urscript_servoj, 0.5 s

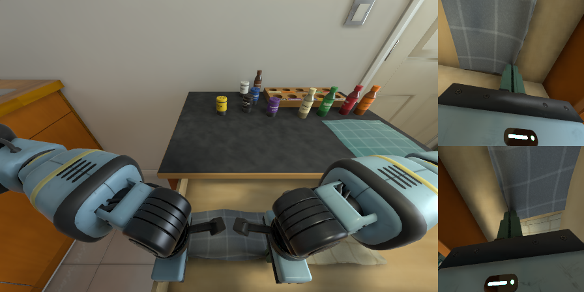R joints 125 36 -101 141 81 -83 15, 320 -123 759, 0 0 -100, 100 1 0, 2. L joints 126 28 -102 137 82 -82 19, 321 86 758, 0 0 -100, -100 0 0, 2. Torso joints 280. Base. Head 0 42. Camera 235 0 1187, 74 0 -67, 0 -100 0
servoj([2.1782, 0.6337, -1.7672, 2.4562, 1.4182, -1.4444, 0.2534]) # right
rq_move(250) # right
servoj([2.2019, 0.4856, -1.7816, 2.3845, 1.4367, -1.4234, 0.3349]) # left
rq_move(250) # left
set_torso([0.280])
set_base([0.000, 0.000, 0.0000])
set_head([0.0025, 0.7334])

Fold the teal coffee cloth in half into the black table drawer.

servoj([2.1754, 0.6313, -1.7670, 2.4700, 1.4134, -1.4476, 0.2783]) # right
rq_move(199) # right
servoj([2.2001, 0.4807, -1.7814, 2.3940, 1.4337, -1.4257, 0.3497]) # left
rq_move(199) # left
